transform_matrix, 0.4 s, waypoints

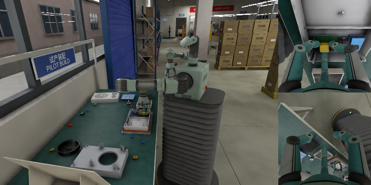R 324 -344 1047, 0 0 -100, -63 78 0, 53, tips 0 -34 147, 30 17 147, -30 17 147. L 368 122 859, -1 2 -100, 60 80 1, 25, tips 0 21 147, 20 -12 147, -15 -9 146. Base. Camera -269 1242 1545, 48 -80 -36, -86 -50 -3
right matrix: -0.780 -0.625 0.003 0.324 -0.625 0.780 -0.001 -0.344 -0.002 -0.003 -1.000 1.047; gripper: 0.053; thumb: 0.000 -0.034 0.147; index: 0.030 0.017 0.147; middle: -0.030 0.017 0.147
left matrix: -0.797 0.604 -0.012 0.368 0.604 0.797 0.018 0.122 0.021 0.007 -1.000 0.859; gripper: 0.025; thumb: 0.000 0.021 0.147; index: 0.020 -0.012 0.147; middle: -0.015 -0.009 0.146
base: 0.000 0.000 0.000

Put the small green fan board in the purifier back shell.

right matrix: -0.780 -0.625 0.003 0.324 -0.625 0.780 -0.002 -0.344 -0.001 -0.003 -1.000 1.047
left matrix: -0.797 0.604 -0.014 0.368 0.604 0.797 0.021 0.122 0.024 0.009 -1.000 0.858; gripper: 0.035; thumb: 0.000 0.026 0.146; index: 0.022 -0.014 0.147; middle: -0.021 -0.012 0.146
